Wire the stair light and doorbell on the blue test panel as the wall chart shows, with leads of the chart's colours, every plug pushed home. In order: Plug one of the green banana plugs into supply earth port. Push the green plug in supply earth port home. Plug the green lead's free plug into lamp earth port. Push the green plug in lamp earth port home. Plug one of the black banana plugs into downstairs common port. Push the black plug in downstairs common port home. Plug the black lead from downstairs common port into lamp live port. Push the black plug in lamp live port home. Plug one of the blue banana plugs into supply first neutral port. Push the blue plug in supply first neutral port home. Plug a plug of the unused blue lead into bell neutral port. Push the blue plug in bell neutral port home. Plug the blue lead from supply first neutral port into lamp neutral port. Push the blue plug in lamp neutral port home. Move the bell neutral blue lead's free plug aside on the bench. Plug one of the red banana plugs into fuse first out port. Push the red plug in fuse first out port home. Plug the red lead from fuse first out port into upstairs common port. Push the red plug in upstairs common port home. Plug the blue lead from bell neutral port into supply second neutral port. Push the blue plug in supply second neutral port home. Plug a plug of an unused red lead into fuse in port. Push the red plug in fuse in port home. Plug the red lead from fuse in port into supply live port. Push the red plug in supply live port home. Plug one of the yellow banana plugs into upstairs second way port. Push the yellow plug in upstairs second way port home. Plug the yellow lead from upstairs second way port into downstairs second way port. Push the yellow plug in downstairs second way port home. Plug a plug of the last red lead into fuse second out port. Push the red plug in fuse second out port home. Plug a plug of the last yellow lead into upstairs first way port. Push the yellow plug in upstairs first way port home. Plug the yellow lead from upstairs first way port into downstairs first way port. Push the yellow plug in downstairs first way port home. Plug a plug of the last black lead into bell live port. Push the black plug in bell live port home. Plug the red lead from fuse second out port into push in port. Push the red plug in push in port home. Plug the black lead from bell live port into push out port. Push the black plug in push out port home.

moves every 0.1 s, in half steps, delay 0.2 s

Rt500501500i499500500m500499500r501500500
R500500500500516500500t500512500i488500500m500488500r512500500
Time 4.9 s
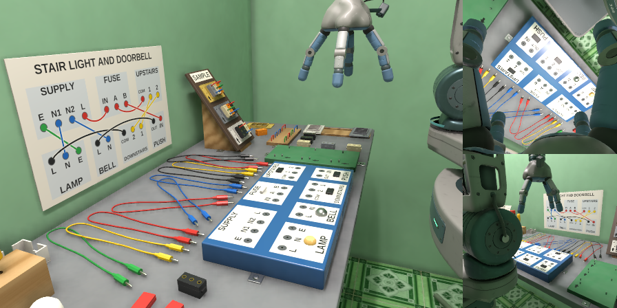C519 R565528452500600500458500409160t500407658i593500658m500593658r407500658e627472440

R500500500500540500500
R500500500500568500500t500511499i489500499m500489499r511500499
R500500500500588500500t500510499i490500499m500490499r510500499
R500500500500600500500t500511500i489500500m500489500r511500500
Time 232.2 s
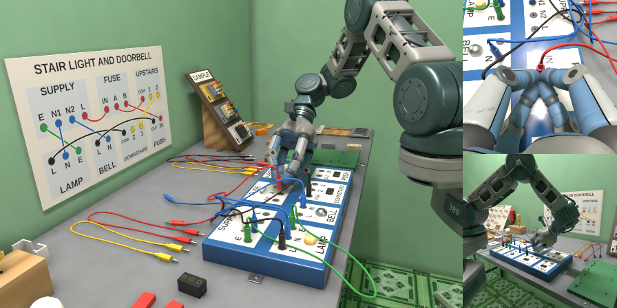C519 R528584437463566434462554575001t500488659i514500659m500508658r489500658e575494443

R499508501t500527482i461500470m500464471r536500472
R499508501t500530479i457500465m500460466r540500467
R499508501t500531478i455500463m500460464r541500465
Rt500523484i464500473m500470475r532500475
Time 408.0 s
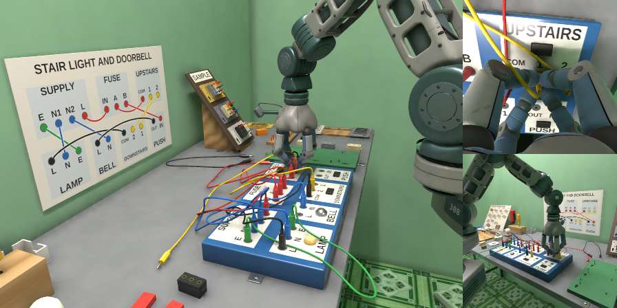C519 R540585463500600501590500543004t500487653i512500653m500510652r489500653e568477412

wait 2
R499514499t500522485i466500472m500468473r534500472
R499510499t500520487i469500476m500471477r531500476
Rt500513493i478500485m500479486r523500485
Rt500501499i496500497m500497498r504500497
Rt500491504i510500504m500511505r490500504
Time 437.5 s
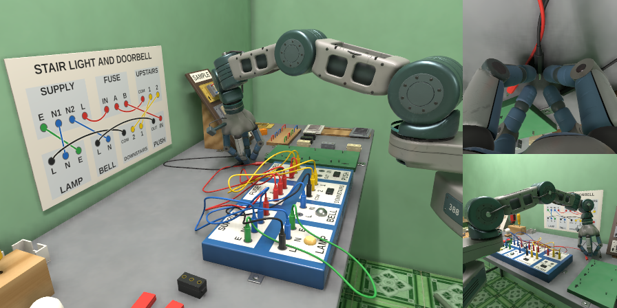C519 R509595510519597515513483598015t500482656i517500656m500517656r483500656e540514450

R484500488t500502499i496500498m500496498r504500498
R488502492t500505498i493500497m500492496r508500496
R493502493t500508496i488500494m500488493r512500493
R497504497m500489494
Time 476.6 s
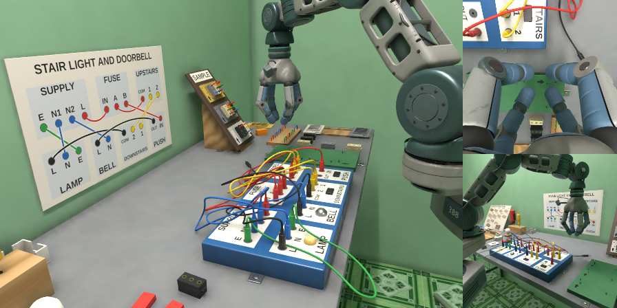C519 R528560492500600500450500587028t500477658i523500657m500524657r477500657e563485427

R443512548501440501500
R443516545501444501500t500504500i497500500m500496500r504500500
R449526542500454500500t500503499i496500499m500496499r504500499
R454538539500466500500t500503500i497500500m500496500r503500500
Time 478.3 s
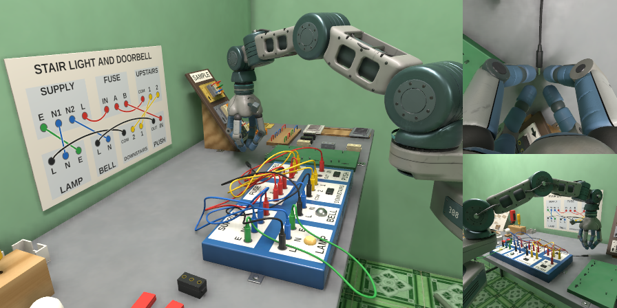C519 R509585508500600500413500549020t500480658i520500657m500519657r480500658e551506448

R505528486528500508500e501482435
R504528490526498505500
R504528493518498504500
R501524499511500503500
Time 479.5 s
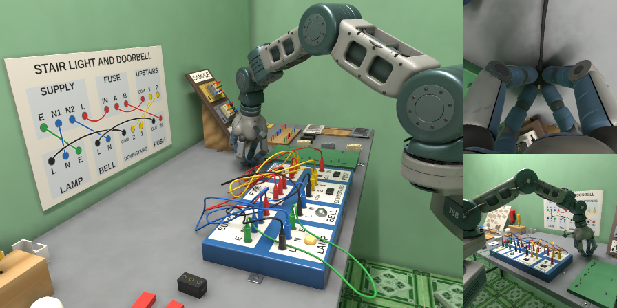C519 R510596505493597523413483545011t500485658i516500658m500515657r485500658e551503434

Rt500507499i494500500m500495500r506500500
Rt500507499i493500499m500495500r506500500
Ri491500498m500494499r506500499
Rt500507496i492500496m500494497r507500496
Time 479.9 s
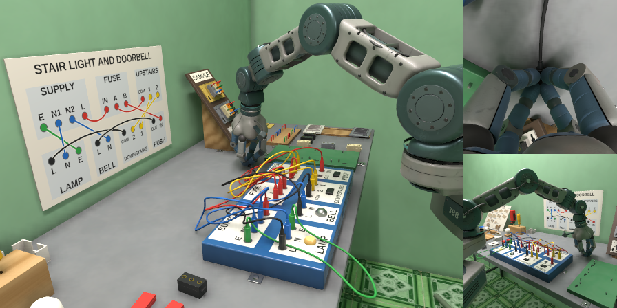C519 R510595505493597523413483545005t500488659i514500659m500512658r489500659e551503434

Rt500511493i485500491m500488492r513500491
Rt500515490i479500486m500482488r520500487
Rt500516490i478500486m500481488r520500487
Rt500516491m500482489
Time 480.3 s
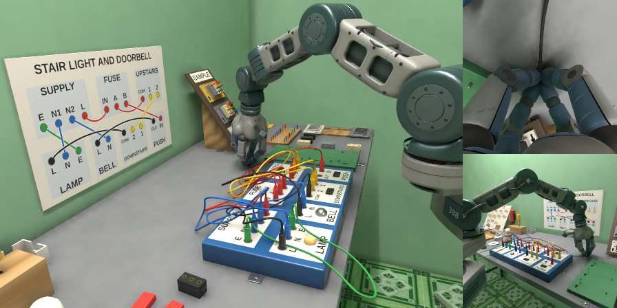C519 R510595505493597523413483546002t500489659i513500659m500510657r490500658e551503434

Ri478500487
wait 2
R500490500t500521488i470500481m500475483r527500482
R501476499t500523486i468500478m500473481r529500480
R501454499494510500500i467500478m500472480r530500479
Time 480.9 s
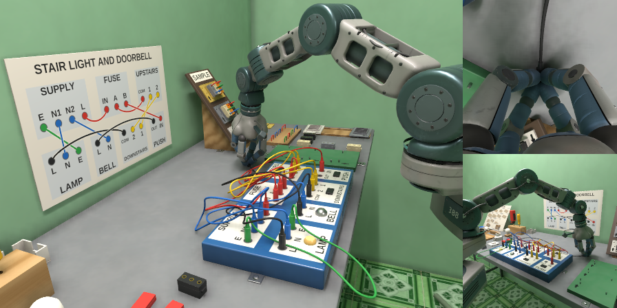C519 R510595505493597523413483546002t500489659i513500659m500509657r491500658e551503434

R501436499489524497500
R503420500482538496500
R508410497474548498500
R518408490472554501500
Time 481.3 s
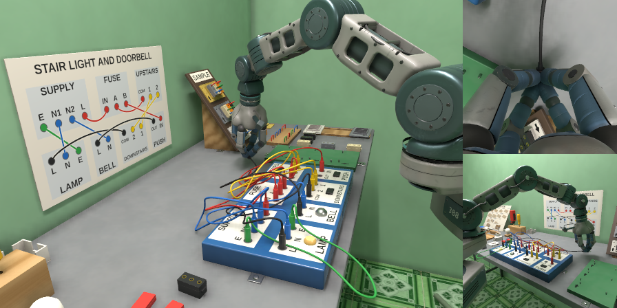C519 R511582504497599517421488559001t500489659i513500659m500509657r491500658e551499435

R527414484470556502500
R538424475472556503500
R547434471472554506500
R559446462473554511500
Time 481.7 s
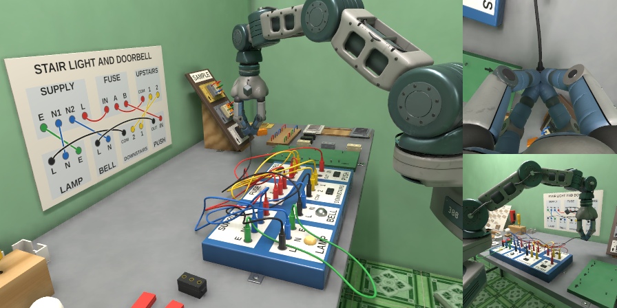C519 R516565500499600498450501587001t500489659i513500659m500509657r491500658e556495442

R564456453473556513500
R562468441473556516500
R561478434474556519500
R561490431476556522500
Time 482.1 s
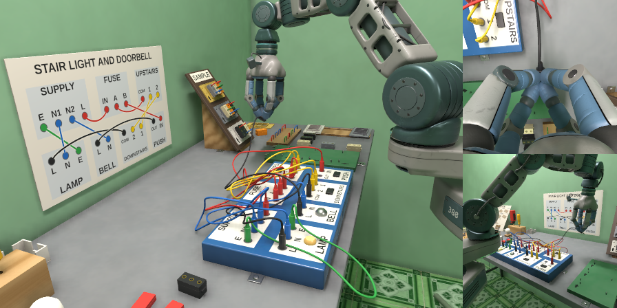C519 R527555491487598484487514598001t500489659i513500659m500508657r491500658e573480446

R558496428479554525500
R555504425482554524500
R556510427485554524500
R555516425488554524500
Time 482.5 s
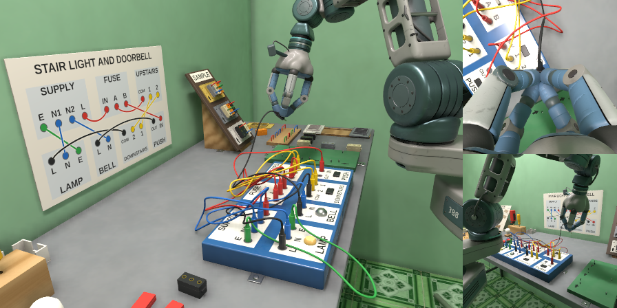C519 R537553478466592480518527595001t500489659i513500659m500508657r491500658e586470431

R553520424489554526500
R551536427492554526500
R544552437496552527500
R526568458499552527500
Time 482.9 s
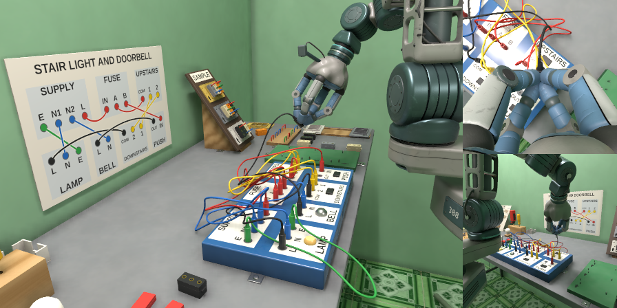C519 R550558462440580495550542576001t500489659i513500659m500508657r491500658e590466411

R514580480499550524500
R513578490502542518500
R510566496503532511500
R504548496503518506500
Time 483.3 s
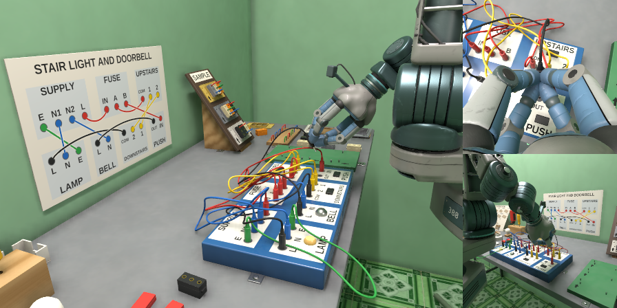C519 R553571456429569516563551558001t500489659i513500659m500508657r491500658e597470412

R500532497e519522509
R500516500499502499500e506514503
R500506500
hold
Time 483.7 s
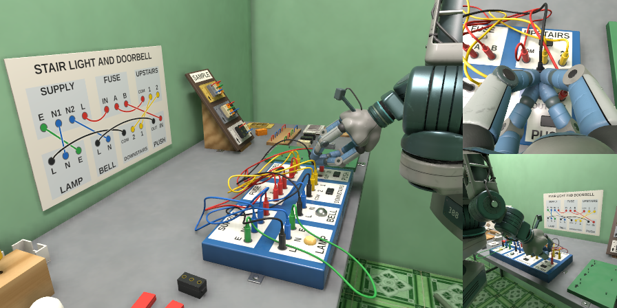C519 R554580456428565525567553552001t500489659i513500659m500508657r491500658e602476414

hold
R504508498
R508514497t500521487i470500480m500476483r527500481
R508514500t500520488i472500482m500478485r525500483e511514503
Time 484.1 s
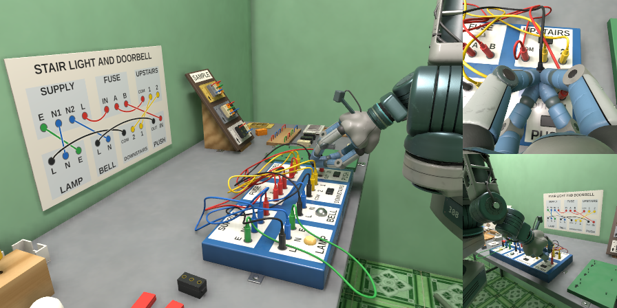C519 R554580456429566525567553551001t500489659i513500659m500508657r491500658e603476414

R506508500t500519489i474500483m500479486r523500485e507512496
R501506499t500518490i475500485m500480488r522500486
R500506500t500517490i476500485m500481488
R500506500t500517491i476500486m500482489r521500487
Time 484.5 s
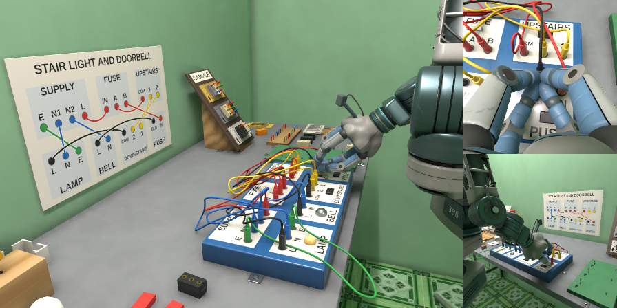C519 R556583456429566525567553551001t500489659i513500659m500509657r491500658e604478415

R501504499r520500488
R504502498t500516491i477500487m500482489
R510500498
R514498497m500483489
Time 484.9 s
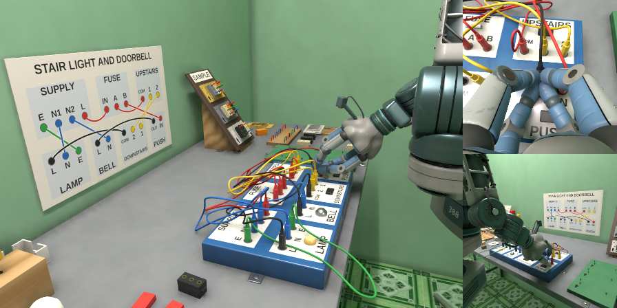C519 R556584456429566525567553551001t500489659i513500659m500509657r491500658e605478415

R514500497
R513500498i477500487
R511502497
hold
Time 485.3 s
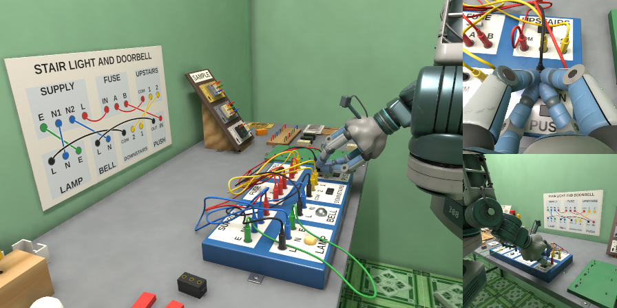C519 R558583455429565525567554551001t500488659i513500659m500509657r491500658e606478414

R504502498
R503500500t500515492i479500488m500485491r518500490
Rt500516491i477500487m500483490r519500488
Rt500520489i472500483m500478486r524500484
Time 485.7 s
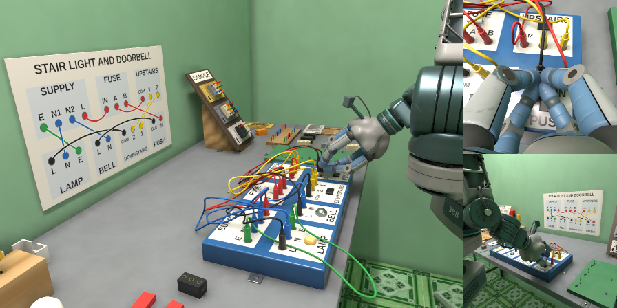C519 R559583455429565525567554551001t500488659i514500659m500509657r491500658e607478414

R501502501t500530479i458500466m500464470r538500468
R503504500t500538469i449500450m500455455r548500452
R503506500i448500449m500455455
R503508500
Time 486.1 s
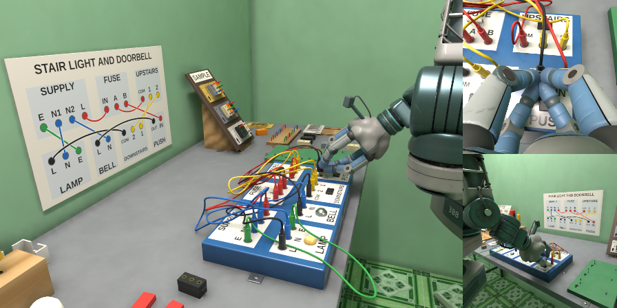C519 R559584455429565525567554551000t500488659i514500659m500508656r491500657e607478414

R503510500t500538469
Rt500538470i449500450m500457457r547500453
R501504501t500529478i458500464m500466470r537500467
Rt500510492i481500487m500489491r514500489
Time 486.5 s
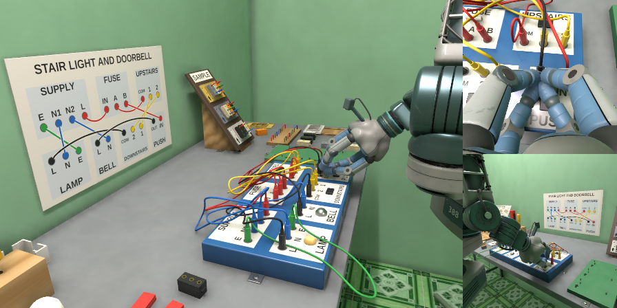C519 R559585455428565525567554551000t500489659i514500659m500507656r491500657e608479415

Rt500496498i501500497m500508501r494500499
Rt500494499i504500498m500510501r492500500
R500500500t500494500i505500499m500508502r493500501
hold
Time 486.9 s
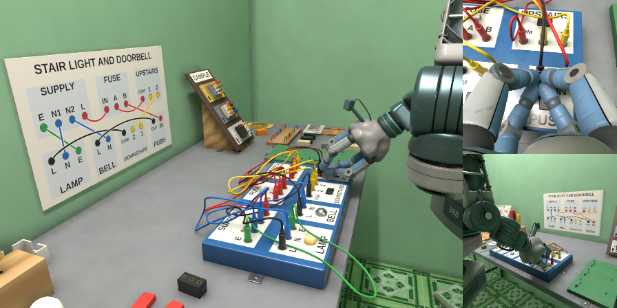C519 R560585455429566525567553551008t500486657i514500657m500513656r487500656e608479415

Rt500499501i502500501
R500500500499500499500t500497500i504500500m500505500r495500500
R497498500494498486500t500497500
R494496503491496472500t500496500i505500500m500506500r495500500
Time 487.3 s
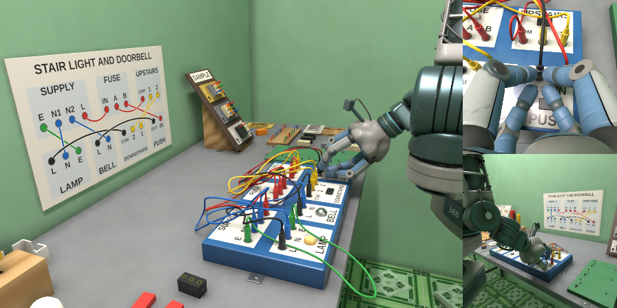C519 R560585455430567524568553551018t500481657i519500657m500518657r481500657e607479415

R492494503488496463500t500497500m500506501
R489494503489496462500m500503501
R486492506489496462500
R483492506489496462500i502500501
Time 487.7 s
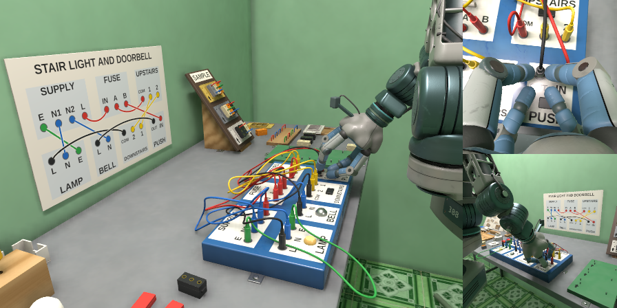C519 R559585455449584516578538549027t500477657i521500657m500523657r478500657e594472407

R482492505489496462500
R482494505489496462500i504500502
R483496506488494461500i504500502
R486496506488494461500t500501500i502500501m500499500
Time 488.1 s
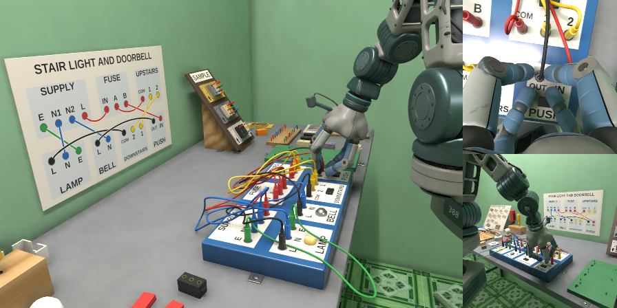C519 R556583456470595509584522549027t500477657i521500657m500523658r477500657e585470402

R490498504489496462500t500508497i488500495m500487495r512500495
R493500502491496466500t500503500i497500500m500497500r503500500
R494500500494498478500t500510495i483500492m500483492r516500492
Rt500498501i503500501m500503501r497500501
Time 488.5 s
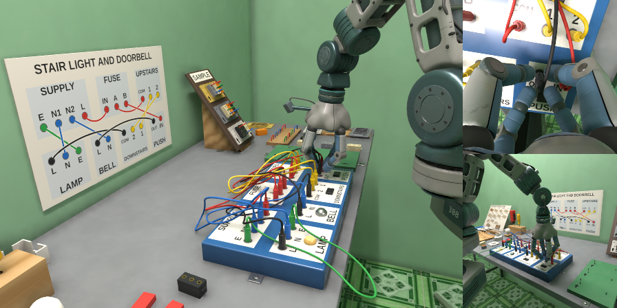C519 R555583457496600501586503551016t500482656i516500655m500517656r483500655e577472404

Rt500498502i505500502m500504502r496500502
Rt500500501i498500500m500498500r502500500
Rt500516491i475500485m500475485r524500486
Rt500529480i458500467m500458466r541500467
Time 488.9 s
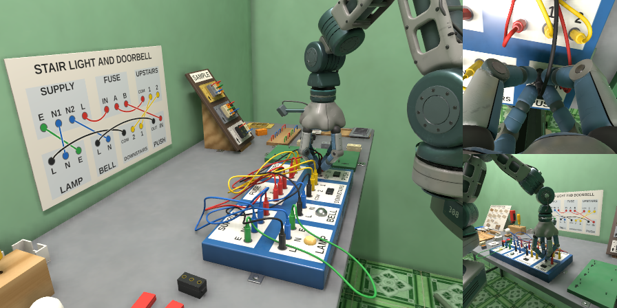C519 R554583457500600500586500551017t500481657i517500656m500517656r483500656e576472405

Rt500498501i502500501m500503501r498500501
Rt500510495i483500489m500484490r517500490
Rt500522486i467500473m500468474r533500474
R500502500t500529478i458500461m500459462r542500462
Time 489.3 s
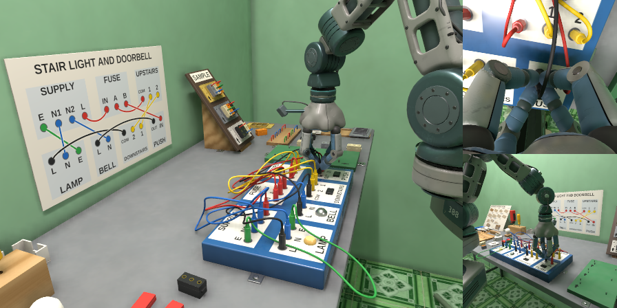C519 R554583457500600500586500551006t500486655i512500654m500511654r488500654e576472405

R500506500t500528479i459500463m500460464
R500512500r540500463
R500516500
R500520500
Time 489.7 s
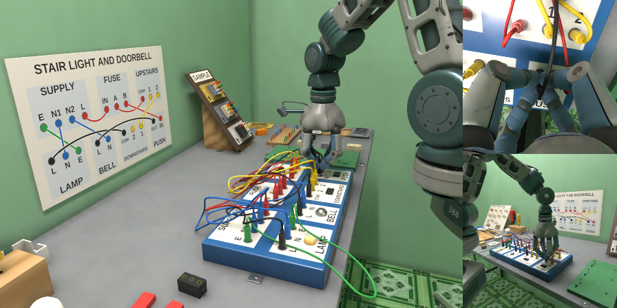C519 R554584457500600500586500551004t500487654i511500654m500510653r489500654e575472405

R501524499
R500522500
hold
hold
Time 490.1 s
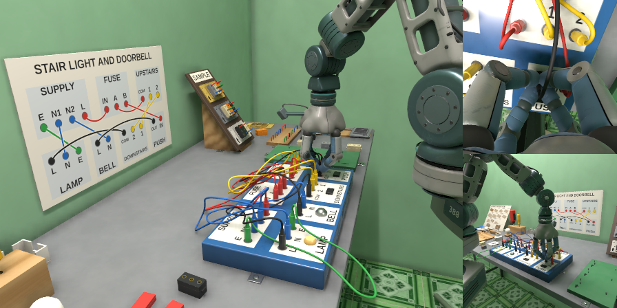C519 R555585457499600500586500551003t500487654i511500654m500510653r489500654e575473406

R500514500t500525482i462500466m500463467r538500467
R500510500t500523485i465500471m500466472r535500472
Rt500516490i474500481m500475481r526500481
R500510500t500502499i493500496m500494496r507500496
Rt500492503i509500503m500510503r492500503
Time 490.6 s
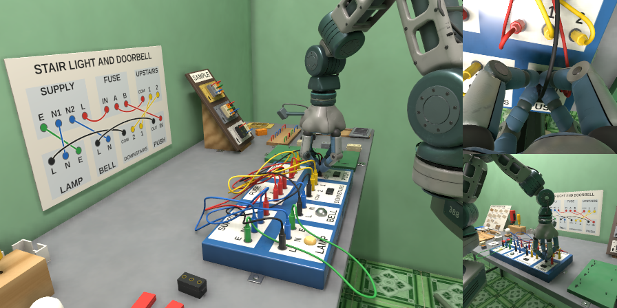C519 R555585457499600500586500551006t500486654i512500654m500511653r487500654e575473406

Rt500491504i511500504m500513505r489500504
Rt500490504i512500504m500514505r488500504
Rt500496501i510500503m500507502r493500502
Ri507500502m500502500r498500500
Rt500501500m500499500r501500500
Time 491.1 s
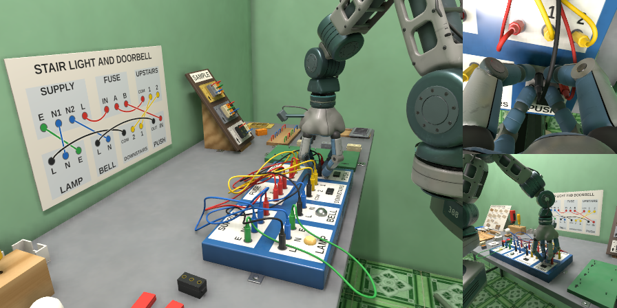C519 R555586457500600500586500551028t500477658i522500657m500523658r477500658e575473407

Rt500501500
Rm500499500
R500496500i501500500
R500484500i499500500
R500468500
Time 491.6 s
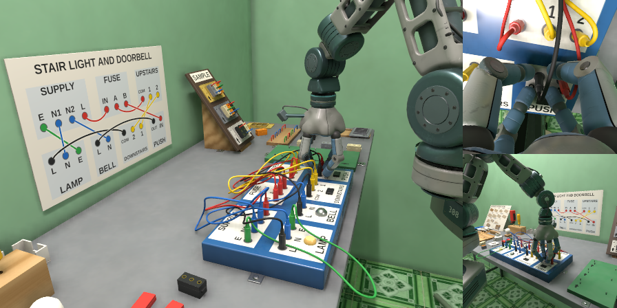C519 R555585457500600500586500551026t500478658i526500658m500522658r478500658e575473406

R501448499i498500500
R503432500i497500499
R508418497
R515410493t500497500i501500499m500503500r497500500
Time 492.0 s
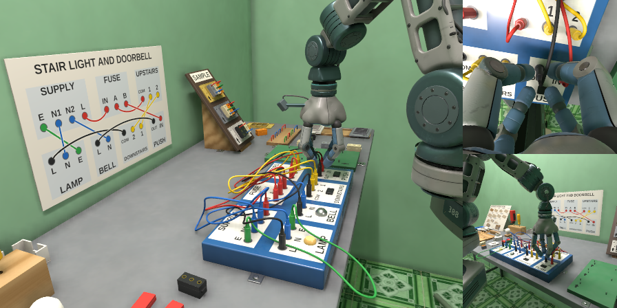C519 R555575457500600500586500551025t500478657i524500658m500522658r478500658e577470401

R535416484
R555428475t500494500i505500500m500506500r494500500
R569442469
R577450466t500495500i506500500m500505500r495500500
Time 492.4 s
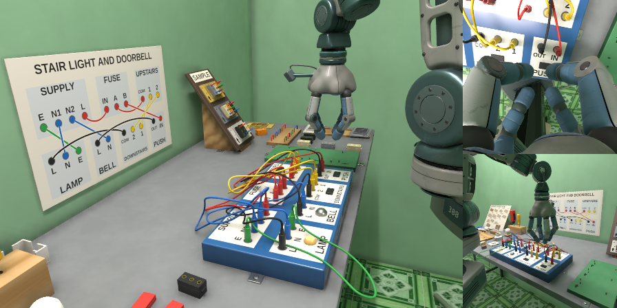C519 R562558453499600501586500551032t500475657i525500657m500525658r475500658e583467389

R577454466t500496500i505500500m500504500r496500500
R573458467t500495500i506500500m500505500r494500500
R562466470t500495500i505500500m500505500r495500500
R549476478t500497500
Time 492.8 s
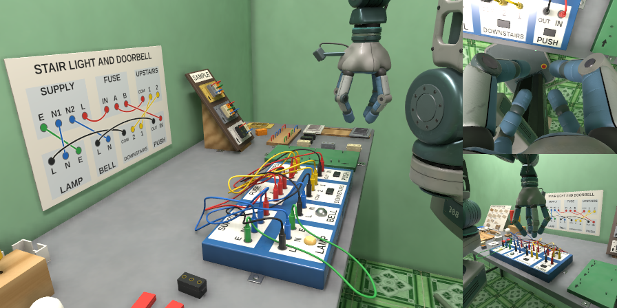C519 R579547446499600501586500551044t500468657i532500657m500532658r468500658e586466376

R528486488
R510496496
hold
hold
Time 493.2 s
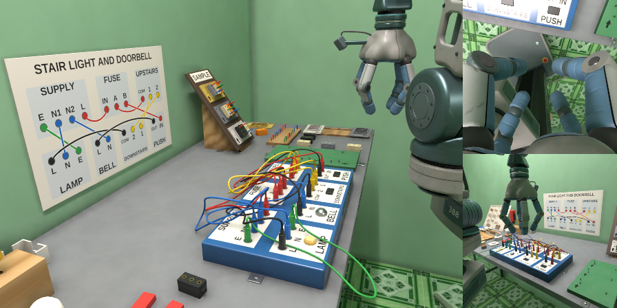C519 R584544443499600500586500551049t500466658i534500657m500534658r466500658e586466372

hold
hold
hold
hold
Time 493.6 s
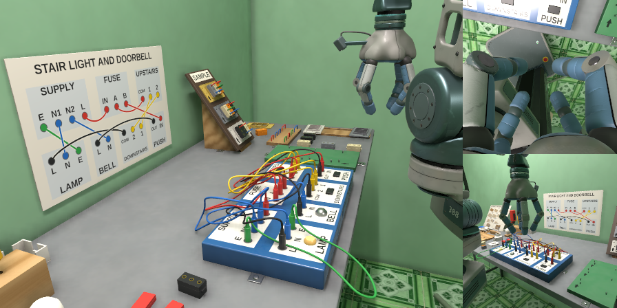C519 R584544443500600500586500551049t500466658i535500657m500534658r466500658e586466372

hold
hold
hold
hold
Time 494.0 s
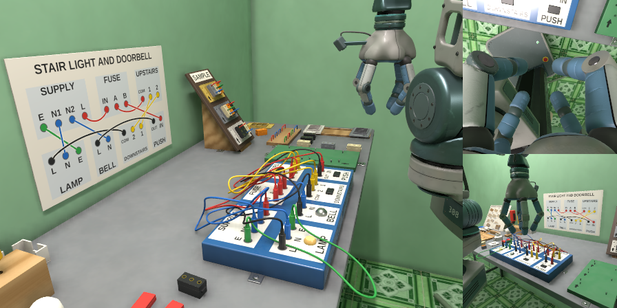C519 R584544443500600500586500551049t500466658i535500657m500534658r466500658e586466372

hold
hold
hold
hold
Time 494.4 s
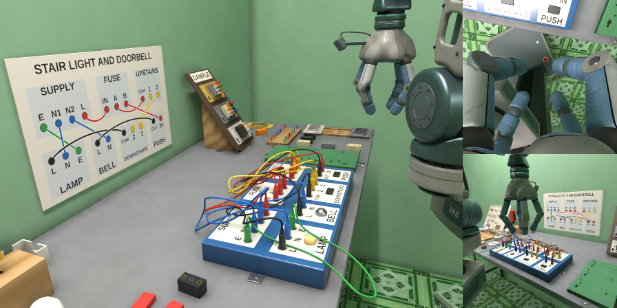C519 R584544443500600500586500551049t500466658i535500657m500534658r466500658e586466372

done
